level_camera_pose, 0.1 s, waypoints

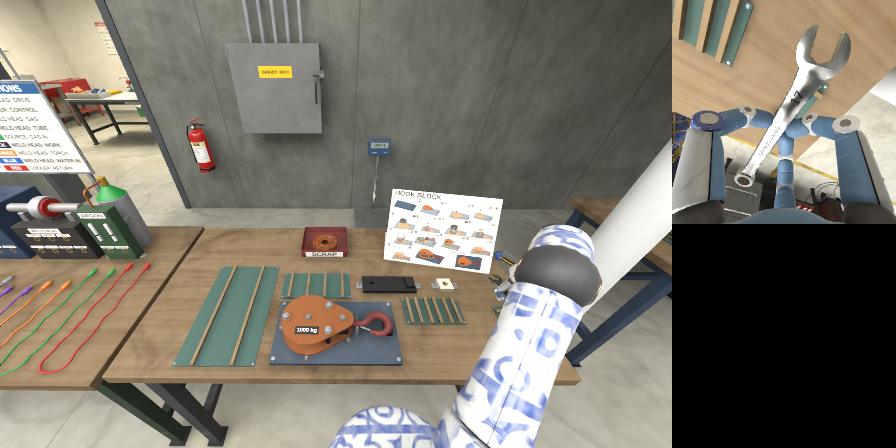R 541 641 465, -1 100 1, 100 1 3, 12, tips 0 -21 133, 6 7 129, -9 8 130. Base. Camera 745, 0 60 80, 100 0 0
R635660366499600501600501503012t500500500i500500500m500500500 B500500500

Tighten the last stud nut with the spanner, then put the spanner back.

R647669367500600501600500505000t500507495i500495499m501497498
